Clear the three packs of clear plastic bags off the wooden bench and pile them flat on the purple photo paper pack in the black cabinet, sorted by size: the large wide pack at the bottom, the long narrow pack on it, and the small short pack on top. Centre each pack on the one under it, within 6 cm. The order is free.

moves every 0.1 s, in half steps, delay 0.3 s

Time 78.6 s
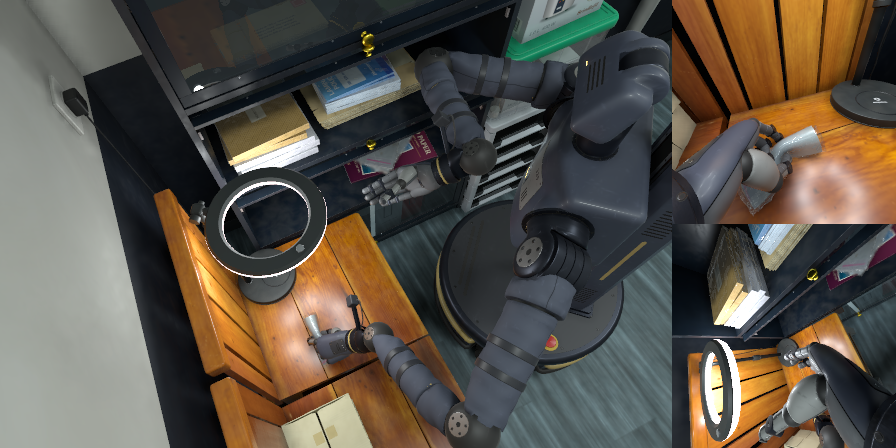C560 R508705380415512449472572564096t515488623i521606624m504606625r487607622l472604602e546695462 L469804332474587543590505544000t521450615i518419626m506456569r490460561l479460556e546723267

R502498501 L519500511503502495500i506552479m500500497l500499498
Lr500499498
Lm500500499l500499499
Lr500499499l500499499
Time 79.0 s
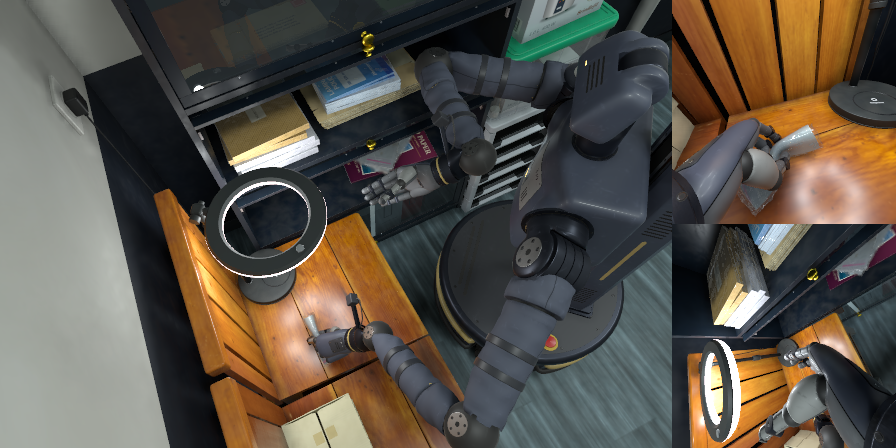C560 R508705380415512449472572564096t515488623i521606624m504606625r487607622l472604602e546695462 L469803332475587543590505543000t519447614i515419625m506455565r490459558l479460553e546723267

Lr500499499
Li507553479
Lr499499499
L522498511
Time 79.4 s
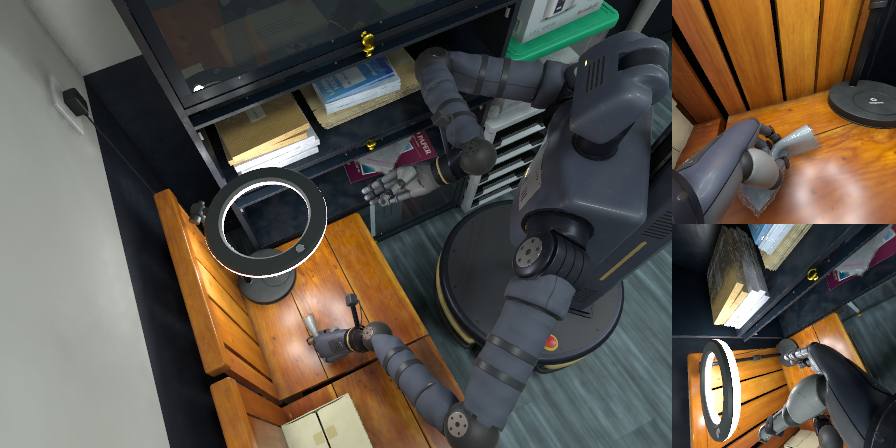C560 R508705380415512449472572564096t515488623i521606624m504606625r487607622l472604602e546694462 L469803332475587543590504543000t520445614i515419625m506455563r490458556l478458551e546723267

L522494511
L520488509
L517486510t500492496i507547479
L502486501t499482491i507537480
R498502499 L500486500t499481491i507533483
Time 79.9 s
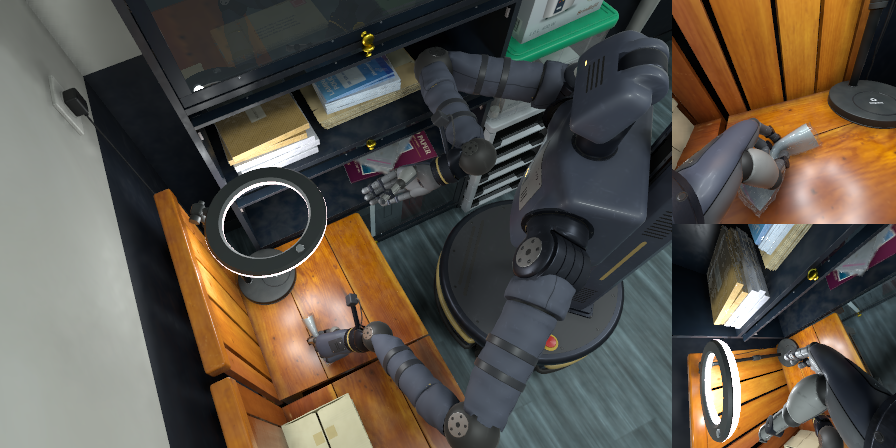C560 R508705380415512449472572564096t515488623i521606624m504606625r487607622l472604602e546694462 L469803332476587544590504543000t520445614i516427625m506455563r490457556l478458551e546722267

L500482500496500499500t498486495i505527488m500499499r500499499l500500499
L499480502488500499500t497492498i504521492m500499498l500499499
L499474504482498497500t496495499i503518494m500499499l500500499
L500466507480498498500t497492498
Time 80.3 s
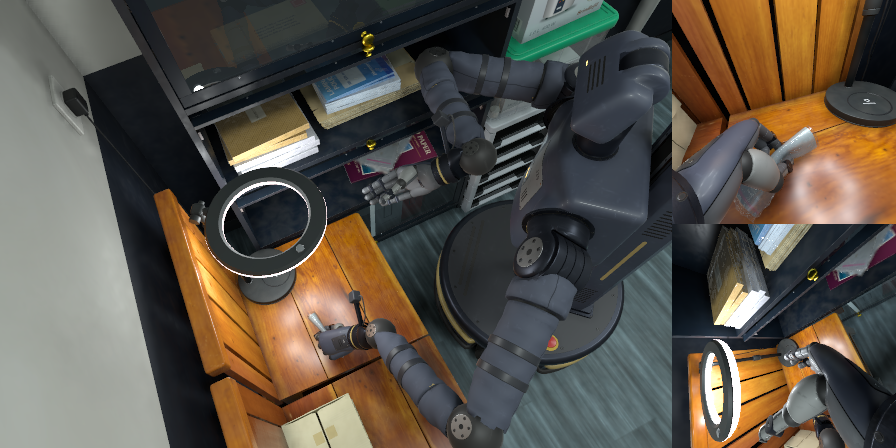C560 R508705380415512449472572564096t515488623i521606624m504606625r487607622l472604602e546695462 L472800333477587544591503542000t521454618i516441624m506455562r489457556l478458551e547720266

L502456511474498502500m500500501l501501501
L504448515472498505500r500500501
L506448519475498507500t499488496i503516494
L506454519479498509500t500485494i503517493
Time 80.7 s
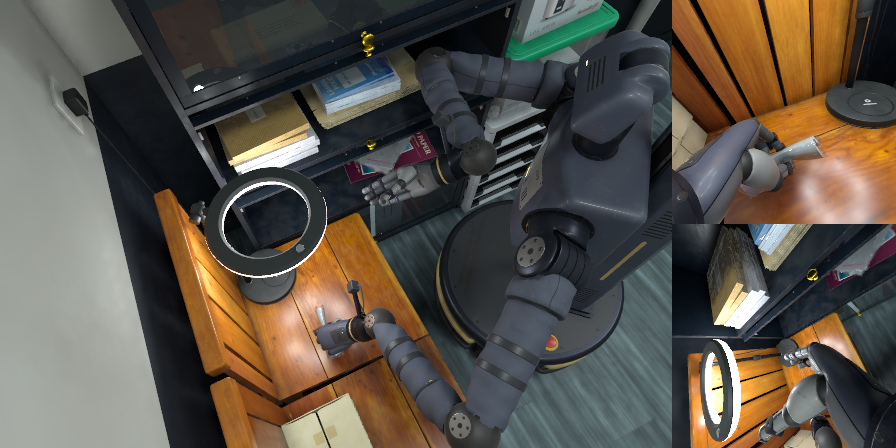C560 R508705380415512449472572564096t515488623i521606624m504606625r487607622l472604602e546695462 L472795334477591534590506543000t518458621i517443624m507454561r490457555l477458550e545720266

L504472512t501483493i504519492
L501490506496500502500t501482492i503520491
Li504520491
Lt502481492
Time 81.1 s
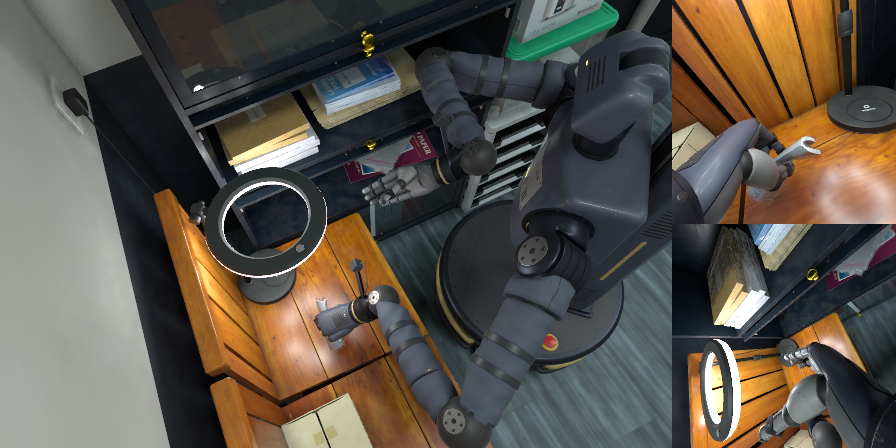C560 R508705380415512449472572564096t515488623i521606624m504606625r487607622l472604602e546695462 L473784336472595516589519542000t516460623i517445624m507454562r490457556l478458551e542721269

Lt502483494i502518492m500501501
Lt503485495i503517493
Lt503486495i503516494
Lt503488496i503514495
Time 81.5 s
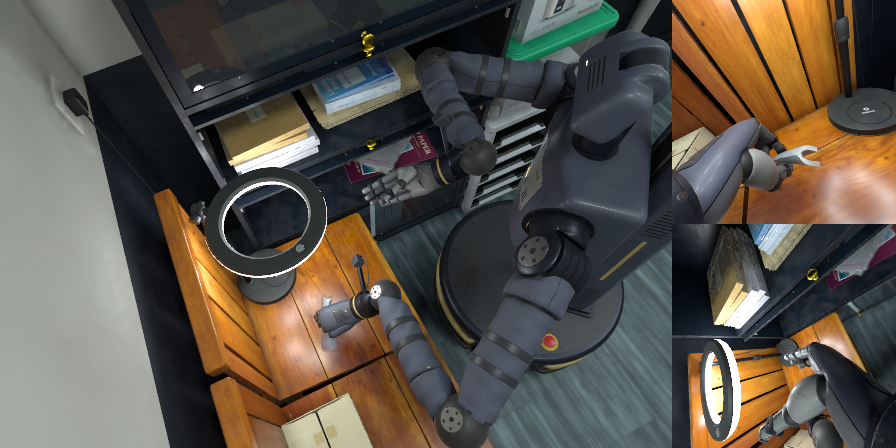C560 R508705380415512449472572564096t515488623i521606624m504606625r487607622l472604602e546695462 L473783337471595515589520542000t514460622i516445624m507454562r490457556l478458551e542721269

Lt502491497i501511496
Lt502494498i500508497
Lt501496499i499505498
Lt502498500i500503499m500500501r500501501l500500501
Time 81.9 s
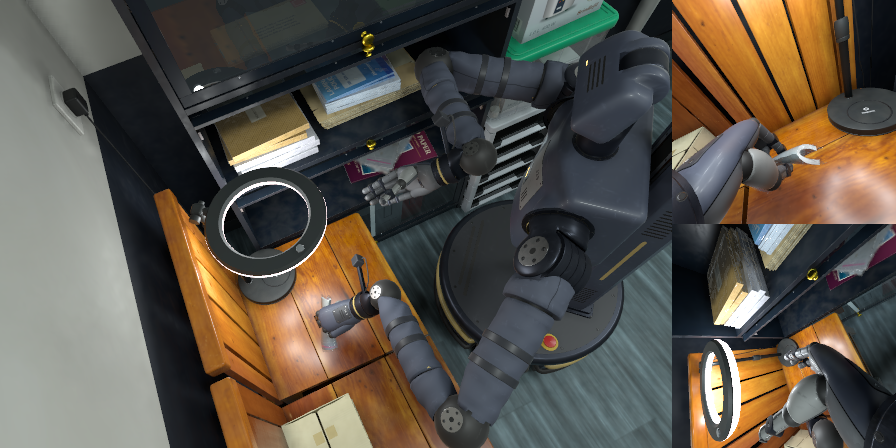C560 R508705380415512449472572564096t515488623i521606624m504606625r487607622l472604602e546695462 L473783337471595515589520542000t514460623i518445625m507455563r490457556l478458551e542721269

Lt501498500i500502500m500500502r500501502l501501502
Lt501498500m500501504r500501503l501501503
Lt500498500i500502500m500501504r500501503l501501503
Lm500501504r500501503l500501503
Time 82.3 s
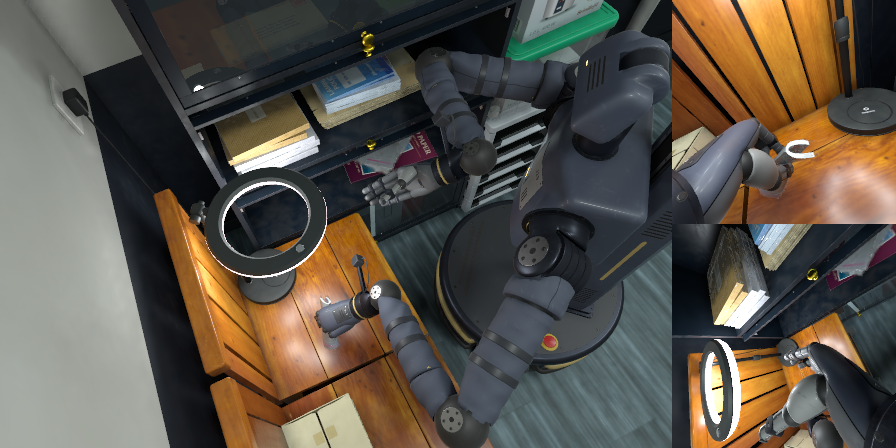C560 R508705380415512449472572564096t515488623i521606624m504606625r487607622l472604602e546695462 L473783337471595515589520542000t515462624i516445625m507455563r490457556l478458551e542721269

Lm500500504r500501503
Lr500501503l500501502
Lm500500503l501500502
Lr500500502
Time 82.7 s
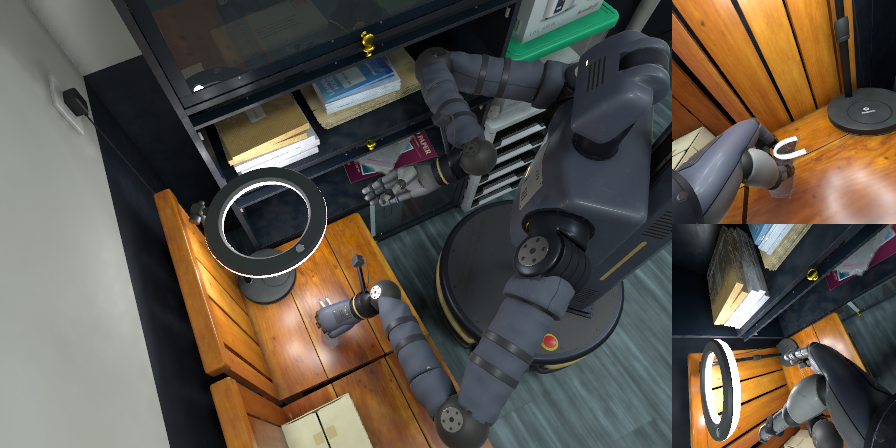C560 R508705380415512449472572564096t515488623i521606624m504606625r487607622l472604602e546695462 L473783337471595515589520542000t515463625i516444626m507456567r490458560l479460554e542721269

Li500502499
Lm500500501r500500501l500500501
hold
Lt500498499m500500501
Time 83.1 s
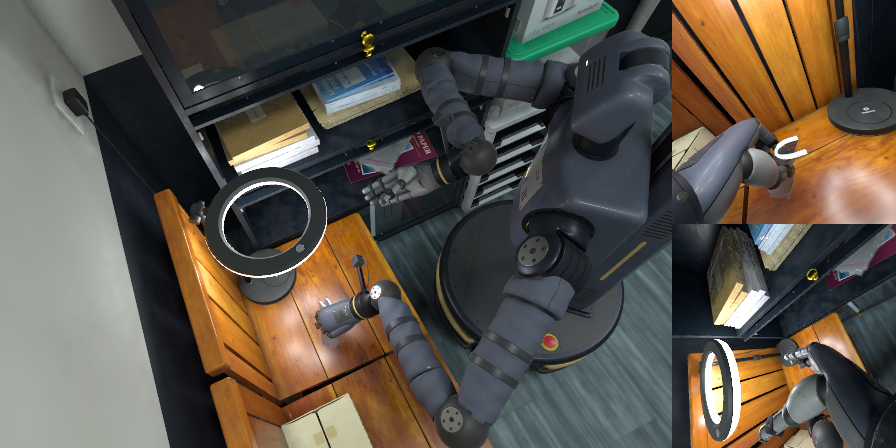C560 R508705380415512449472572564096t515488623i521606624m504606625r487607622l472604602e546695462 L473783337471595515589520542000t515463625i516444626m507456571r490459563l479460557e542721269

Lr500500501
hold
hold
Lm500500501
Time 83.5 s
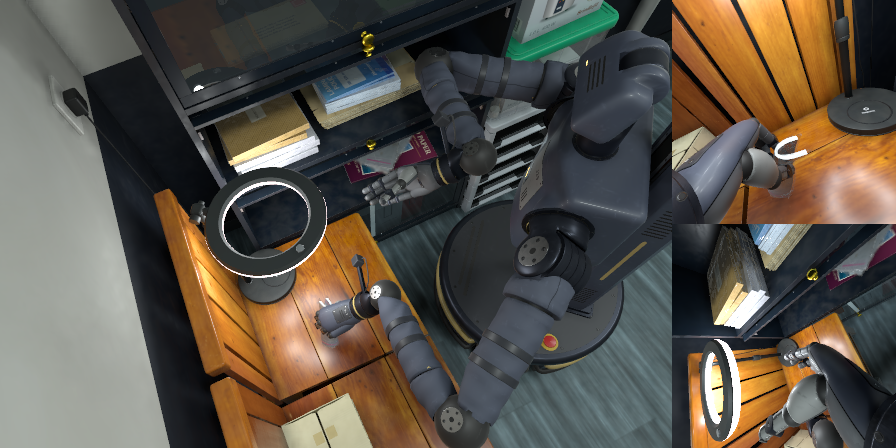C560 R508705380415512449472572564096t515488623i521606624m504606625r487607622l472604602e546695462 L473783337471595515589520542000t515464625i516443626m507456572r490459564l478460558e542721269

hold
hold
hold
hold
